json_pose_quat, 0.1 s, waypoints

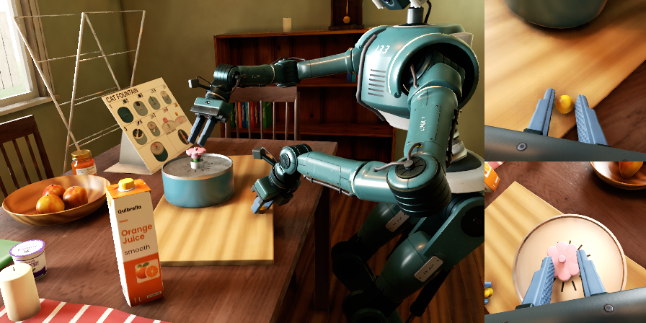R 605 17 925, 41 49 -77, 77 -63 1, 30. L 428 156 784, 42 -49 -77, -76 -65 0, 28. Base. Camera 386 1183 1262, 8 -94 -33, -100 -6 -5
{"right": {"position": [0.605, 0.017, 0.925], "rotation": [0.143, -0.849, -0.403, -0.310], "gripper": 0.030}, "left": {"position": [0.428, 0.156, 0.784], "rotation": [0.143, 0.853, -0.395, 0.311], "gripper": 0.028}, "base": [0.000, 0.000, 0.000]}

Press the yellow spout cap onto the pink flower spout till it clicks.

{"right": {"position": [0.600, -0.005, 0.933], "rotation": [0.145, -0.849, -0.402, -0.311], "gripper": 0.062}, "left": {"position": [0.428, 0.156, 0.783], "rotation": [0.143, 0.853, -0.394, 0.310], "gripper": 0.029}}
